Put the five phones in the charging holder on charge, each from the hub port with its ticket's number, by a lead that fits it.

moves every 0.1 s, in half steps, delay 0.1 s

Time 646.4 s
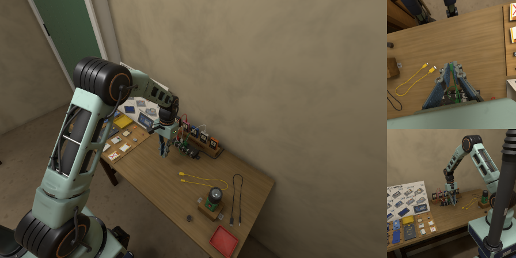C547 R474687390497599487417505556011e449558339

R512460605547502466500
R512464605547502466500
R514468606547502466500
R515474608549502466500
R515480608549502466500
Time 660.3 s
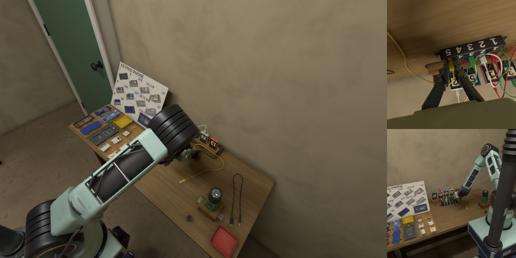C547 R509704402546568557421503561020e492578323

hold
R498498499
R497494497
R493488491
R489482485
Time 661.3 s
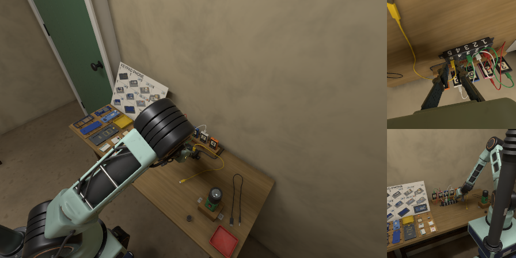C547 R504697391530580553423488562020e487564310

R496490453480502563500
R496494457475502563500
R496494459470504561500
R500500454460504559503
R499508452453504554500
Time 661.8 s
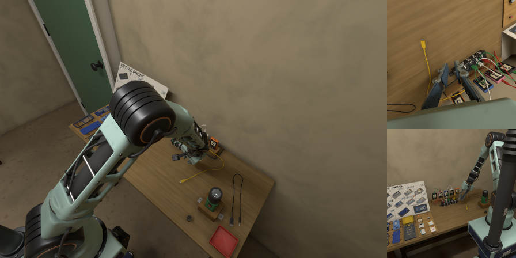C547 R504695378479593529440465572020e479561318

R499516452447504549500
R497522455441504542500
R496530459439504537500
R493538465443504528500
R491540470452504521500
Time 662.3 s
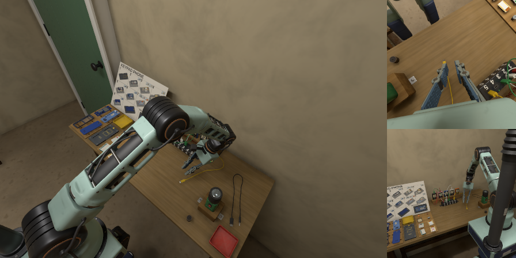C547 R503701366445582483455488588023e487587337

R492538483469502513500
R495532491482500506500
R495520496
R496512498
R498506499500500500500
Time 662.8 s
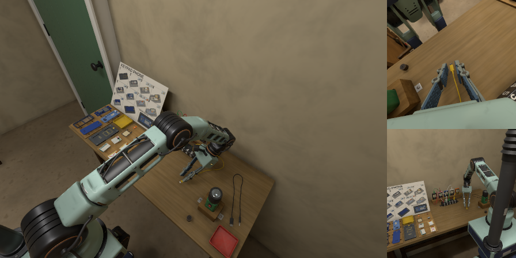C547 R501708364440574471456500590023e489600342

hold
hold
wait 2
R500504500
R499510497
R500516496500498500500
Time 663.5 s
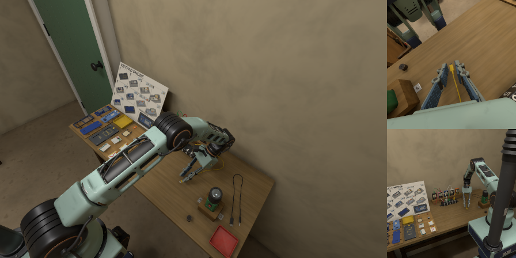C547 R501710363440574470456500590023e489601342

R500520496
R499518497
R501512498
R500506500
R500502500500498500500
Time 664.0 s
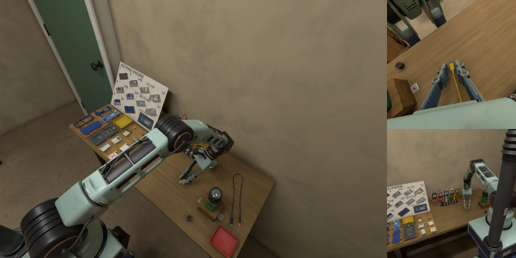C547 R501713363440574470455500589023e490604343

R500502500500498500477
hold
hold
hold
hold
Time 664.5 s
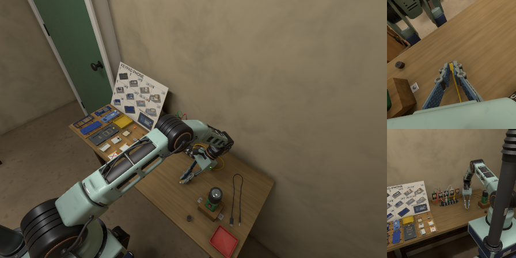C547 R501713363440574469454500589011e490604343

hold
hold
hold
R500490500
R497476501503500499500
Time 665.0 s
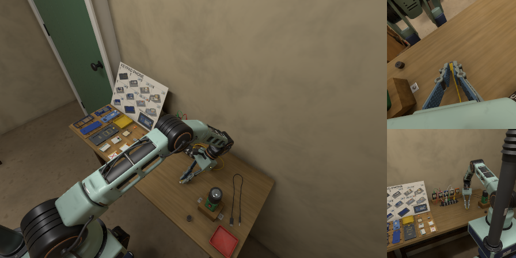C547 R501712363440574469454500589011e490603343

R493454506507500494500
R486432513514498488500
R475414528526496480500
R463404545536494472500
R457404560544492462500
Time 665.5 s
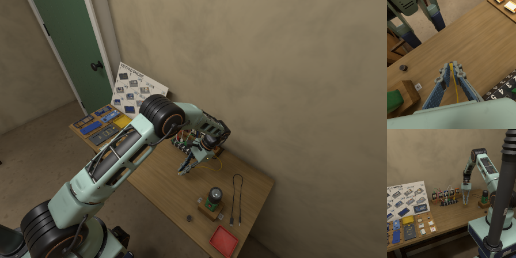C547 R496693369453587484451490587011e478575336

R456410573547490457500
R462422584547490455500
R474436591544488451500
R489456602543488451500
R506472609541490448500
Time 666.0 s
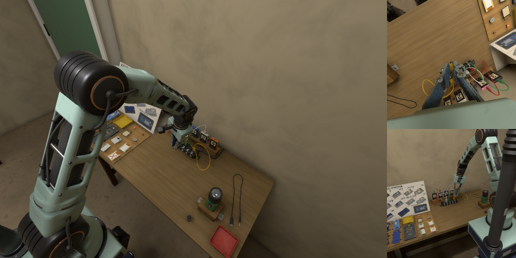C547 R487674393496597523435480573011e453548322

R528492608539490445500
R545508604537492444500
R560524595532494444500
R569532577528494449500
R570530560522496459500
